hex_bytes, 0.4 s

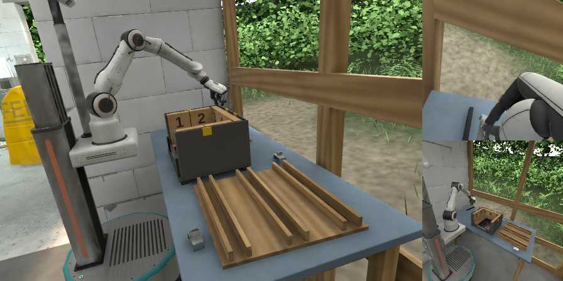R 21 344 1691, -1 98 19, 100 3 -8, 0, tips 21 57 176, 24 75 178, 9 63 89, -14 60 80, -31 59 72. Base. Camera 475, -4 32 95, 99 11 0

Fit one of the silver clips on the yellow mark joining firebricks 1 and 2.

38E6935007D2844CF8FFF800800800800800800800800800800800800800800800800800800
